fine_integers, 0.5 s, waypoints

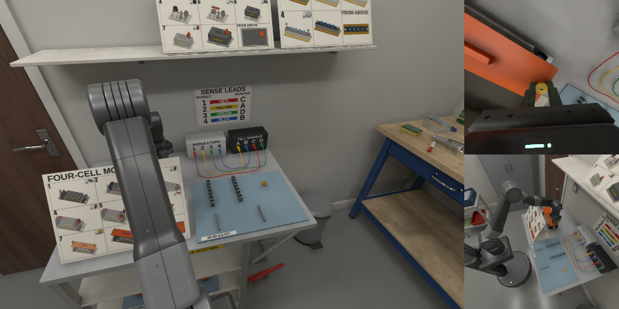R 685 -22 120, 0 0 -100, 44 -90 0, 23. Base. Camera -85 -32 711, 75 -30 -58, -37 -93 0
68499,-2208,11986,30556,7165,31,2311,0,0,0

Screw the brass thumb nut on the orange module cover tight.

68378,-2245,12054,29770,-9908,-3,11,-5,-8,3
